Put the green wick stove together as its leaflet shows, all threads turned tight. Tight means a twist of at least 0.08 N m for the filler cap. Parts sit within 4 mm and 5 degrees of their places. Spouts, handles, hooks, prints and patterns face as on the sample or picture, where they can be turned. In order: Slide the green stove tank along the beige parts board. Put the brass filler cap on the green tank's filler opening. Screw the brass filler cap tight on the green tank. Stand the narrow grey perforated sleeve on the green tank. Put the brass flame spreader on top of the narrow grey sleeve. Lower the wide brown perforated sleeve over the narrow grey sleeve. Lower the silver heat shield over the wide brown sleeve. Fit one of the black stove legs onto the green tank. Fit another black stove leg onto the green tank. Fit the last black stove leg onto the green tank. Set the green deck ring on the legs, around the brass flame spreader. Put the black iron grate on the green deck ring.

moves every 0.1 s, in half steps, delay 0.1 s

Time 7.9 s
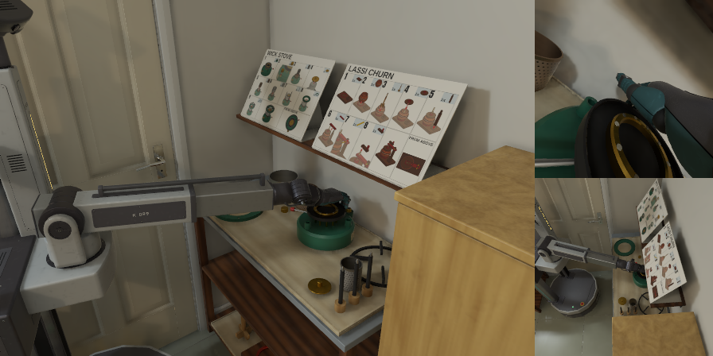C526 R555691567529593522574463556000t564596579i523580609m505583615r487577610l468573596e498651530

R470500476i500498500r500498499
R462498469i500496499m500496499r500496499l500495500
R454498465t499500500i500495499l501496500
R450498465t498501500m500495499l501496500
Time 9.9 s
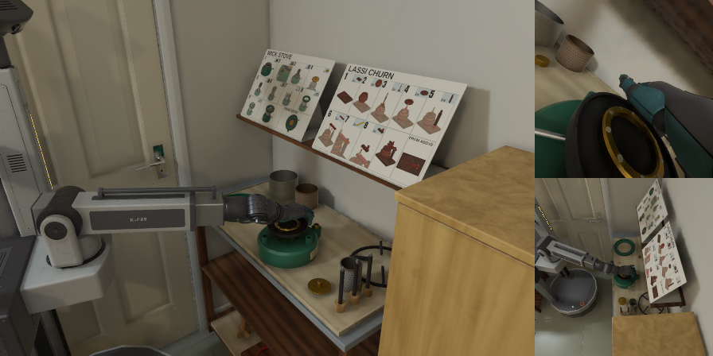C526 R521690541528593522574464557000t559598579i523583609m505579615r487577609l468571595e464650507

R500496500m500498499
R510494508
R518490514
R516478512
R512466506t503499501m500505501r500502500l501498500
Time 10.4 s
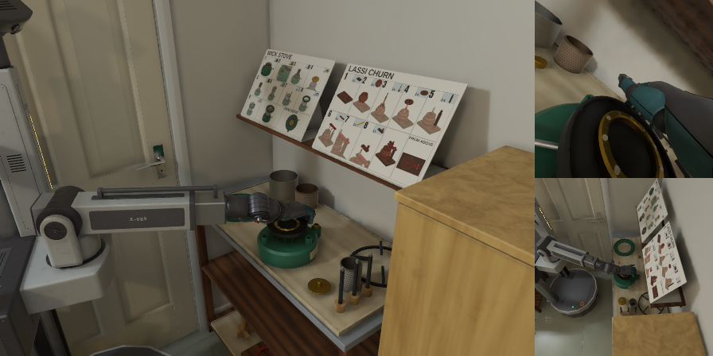C526 R522689543529593522574464556000t561597579i523579608m505578614r487575609l468571595e465649508

R506466502
R504474502
R502486500
hold
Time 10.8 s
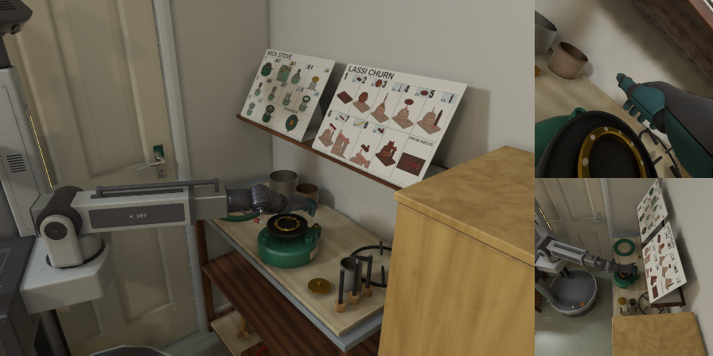C526 R524682544529593522574464556000t564596580i523579608m505582615r487577609l469569595e467644509

hold
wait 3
R504500500
hold
hold
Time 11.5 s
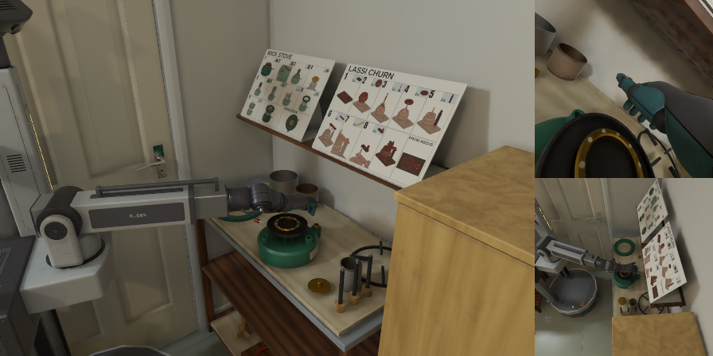C526 R524682544529593522574464556000t564596580i523579608m505582615r487577609l469569595e467644509

hold
R500486498
R500470498
R502458500
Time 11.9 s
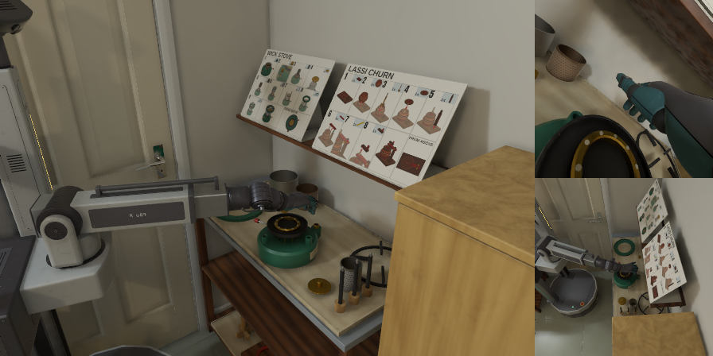C526 R524680544529593522574464556000t564596580i523579608m505582615r487577609l469569595e467643509

R502452500
R502458500
R500470500
R502486500
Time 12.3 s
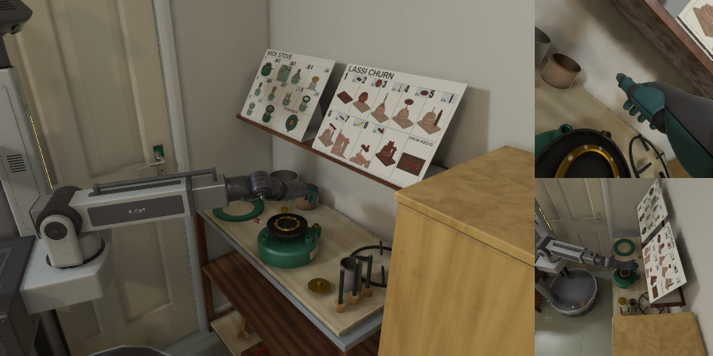C526 R524671544529593522574464556000t564596580i523579608m505582615r487577609l469569595e467635509

hold
hold
hold
Rt502497501i500501502
Rt511479513i500507507m500503502r500496500l500499500
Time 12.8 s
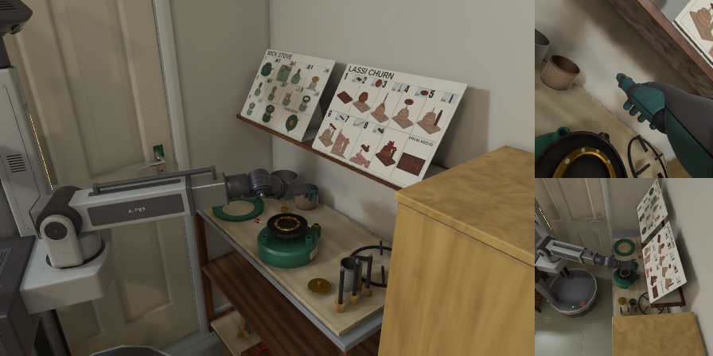C526 R524670544529593522574464556000t564596580i523579608m505582615r487577609l469569595e467633509

Rt506448532i500516511m501510505r501485496l501491498
Rt480422540i501521508m501518507r503466485l506478494
Rt444416529m502518506r504462477l510470483
Rt445442512m501510503r504474479l508474481
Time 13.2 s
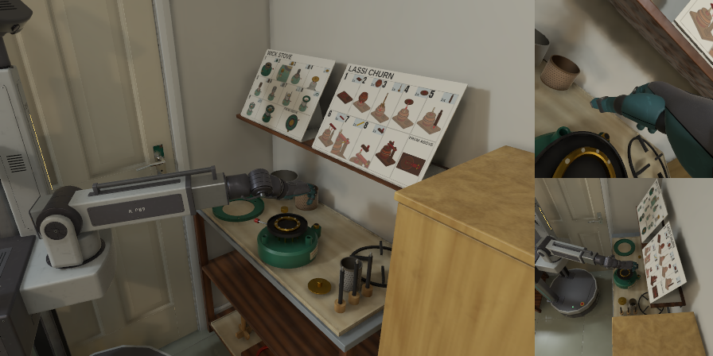C526 R524670544529593522574464556048t562534618i524598619m505596621r488552601l472554592e467634509

Rt465474500i500502500m501506501r502489486l507486485
Rt489489497r501496492l506497493
Rt496495498i500501500r500496493l504498495
Rt497496498r500497495
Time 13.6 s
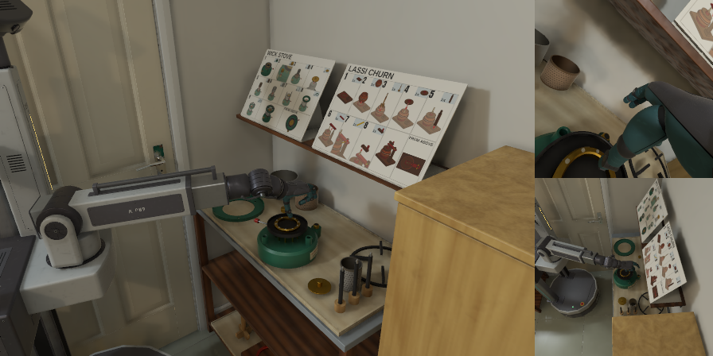C526 R524670544529593522574464556093t517494624i524602619m506605623r491534583l479534575e467634509

R498500508498506502500t499502499i500498501m500496500
R492502522496514502500t500506500i500494502m500492500l501500499
R485504542494524504500t501509500i500491503m500490500
R479506560492534506500t500510500i500492502m500489500
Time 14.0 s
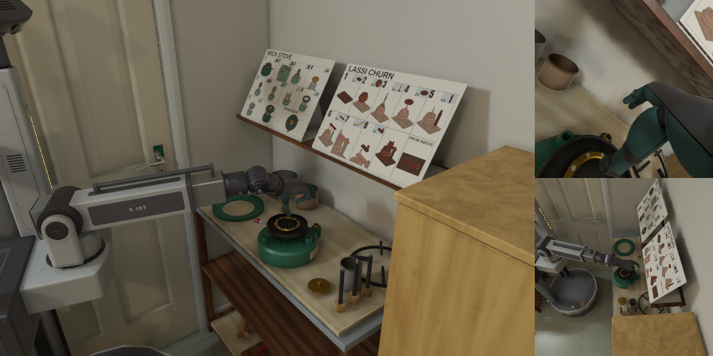C526 R523670547529594518578466552089t515495622i524599620m507600623r491531578l481532571e465633513

R475512574492542506500t500511500i500492502m500489500
R473520586490548508500t500511500i500491501m500489500
R473530590490552510500t500510500i500490501m500489500
R473538590490554510500t500507500i500489500m500495500
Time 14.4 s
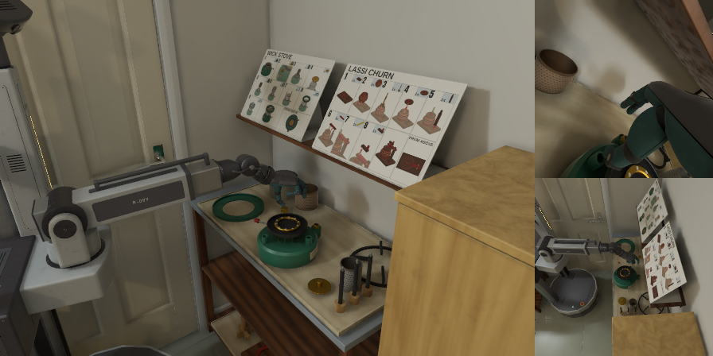C526 R517674563527596502593473526064t515508622i524588623m506586623r491531578l481532571e457633536

R473544586492552510500t500506500i500494500m500495500
R477548584494550512500t500505500i500495500m500496500
R481554580494548514500t500498500
R483556576494542514500t500509498i499492499m500491498r500499496l501499497
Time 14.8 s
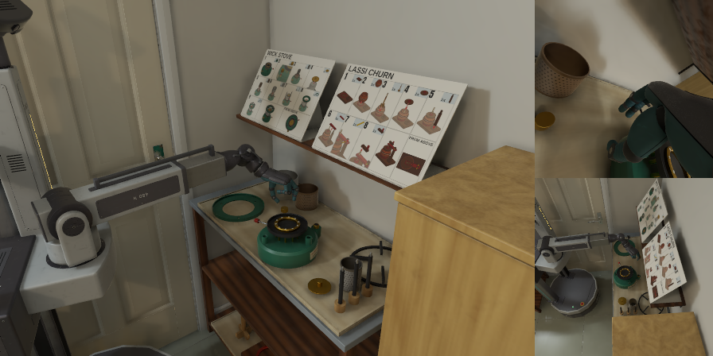C526 R511684581517598488598481490048t515516622i524579623m506579623r491531578l481532571e455638566

R489554566496534512500t500498500i500499500m500499500r500500499l501500500
R495550552500524508500t500501500i500501500r500500501
R502542538500514506500
R504532524
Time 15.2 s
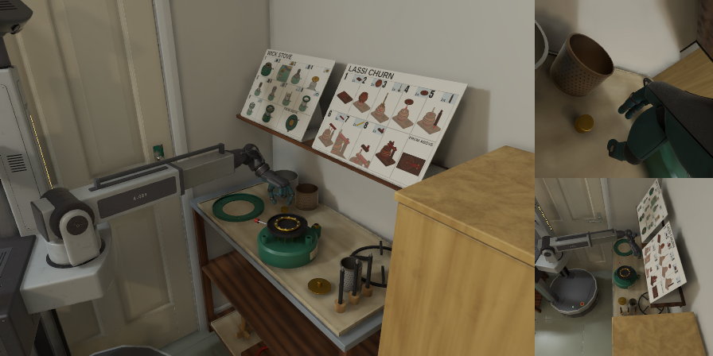C526 R508695594507598482594487468046t515516622i524577623m506577623r491531578l482532570e459645589

R506518514
hold
hold
R500500498
hold
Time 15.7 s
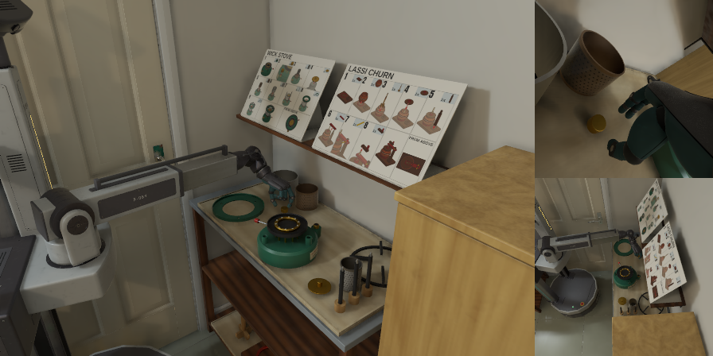C526 R509698597506598482594488467046t515517622i524578623m506578623r491531579l482532571e461649594

hold
R504510508
R508522518
R510528522
R508526520
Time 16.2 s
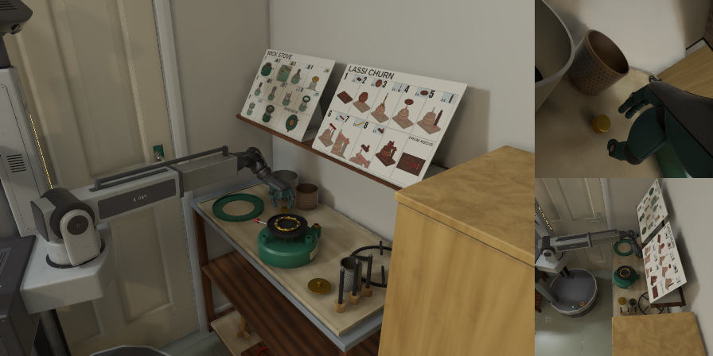C526 R509700598506598482594488467046t515517622i524578623m506578623r491531579l482532571e461651595

R508522516
R506520512
R504512506
hold
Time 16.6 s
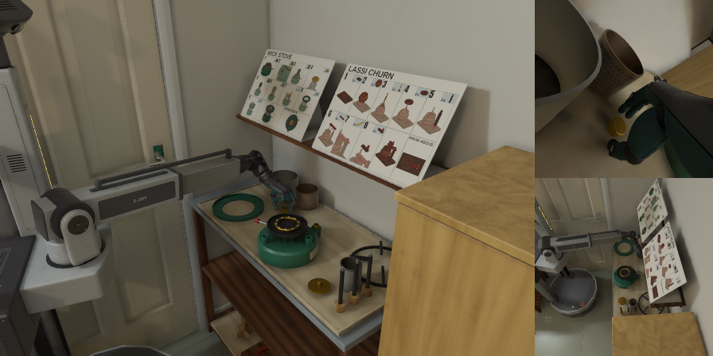C526 R511706603506598482594488467046t515517622i524578623m506578623r491531579l482532571e463656599

hold
Rt502501500i500498500m500498500
Rt501504500i500495500m500495500
Rm500495500
Ri500496500m500495500
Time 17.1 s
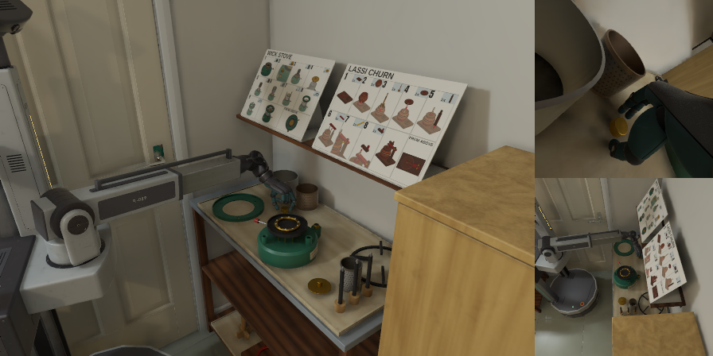C526 R510706603506598482594488468043t513518622i524576623m506576623r491531579l482532571e463656600

Rt502504500i500496500m500495500
R502504498500500500500t502504500i500496500m500495500
Rt502505500i500496500m500495500
Rt502505500i500496500m500495500
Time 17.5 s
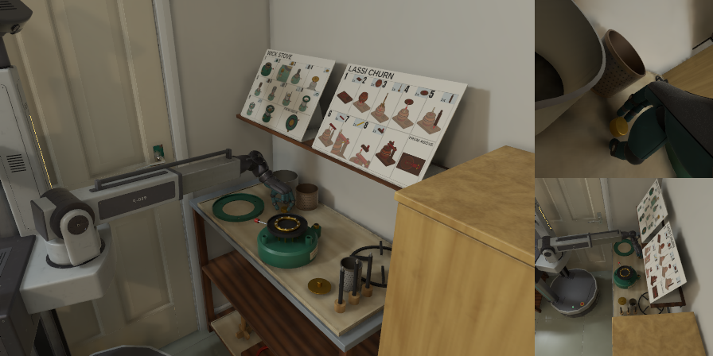C526 R510706603506598482594489468036t513519622i524570623m506569623r491531579l482532571e463656600

Rt502505500i500496500m500495500
Rt502506500i500496500m500495500
Rt502506500i500496500m500495500
Rt502507500i500496500m500494500
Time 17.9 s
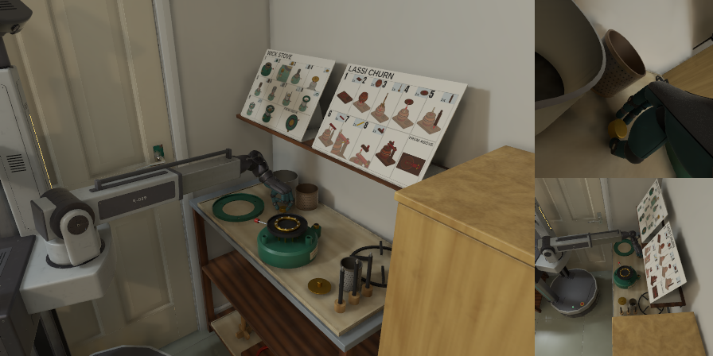C526 R510706603506598482594489468029t513520622i524565623m506563623r491531579l482532571e463655600

Rt502502500i500495500m500499500
Ri500495499
Ri500498500
Rt502511498i499498500m500493498r500500498l501500499
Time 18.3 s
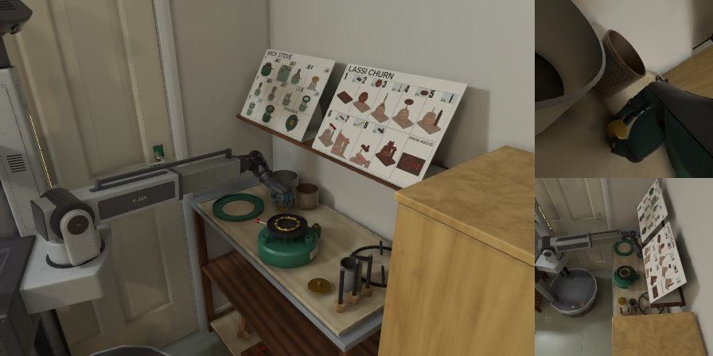C526 R510706603506598482594489468026t514521622i524561623m507562624r491531579l482532571e463655600

Rt503518496i499495499m499490497r500499496l501499497
Rt503523494i498491498m499488496l502499496
Rr500499496l502499496
Rr500499496l502500496
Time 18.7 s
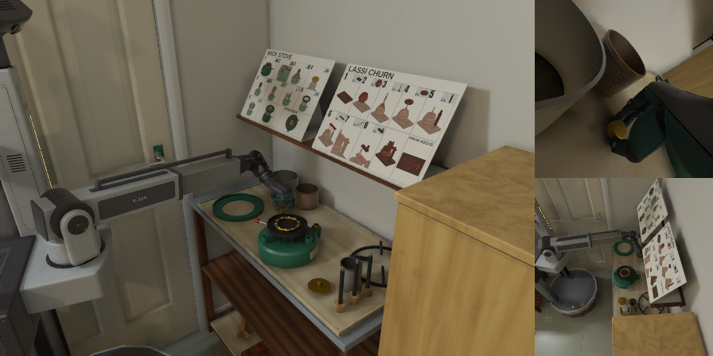C526 R510706603506598482594489468023t514522622i524560622m506560624r491530576l482531568e463655600

Rr500499496l501499496
Rr500499496l501499496
Rr500499496l501499496
R504500496r500499496
